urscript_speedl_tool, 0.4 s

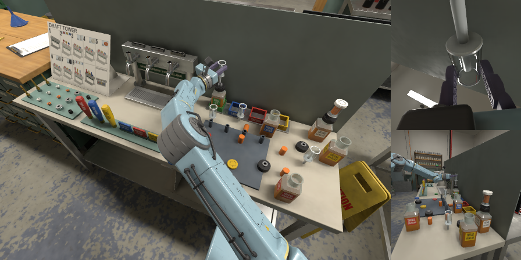R 114 418 683, 77 -19 61, -62 2 78, 32. Base. Camera 1472, 0 77 64, 100 0 0

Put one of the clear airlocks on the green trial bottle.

speedl(in_tool([0.005, -0.003, 0.004, 0.00, 0.00, 0.00]), a=5)
rq_move(178)
set_base([0.000, 0.000, 0.000])
